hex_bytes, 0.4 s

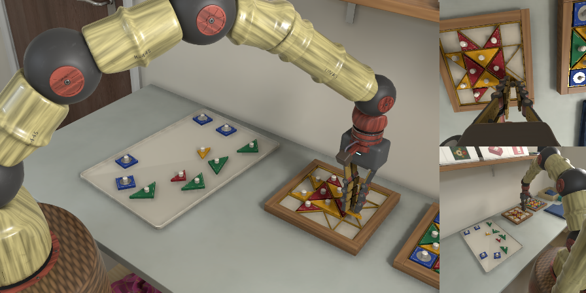R 310 758 903, 1 100 0, 73 0 -68, 11. Base. Camera 832, 0 56 83, 100 -1 0

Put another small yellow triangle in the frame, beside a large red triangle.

8117FC9198087F67E4F06800800800
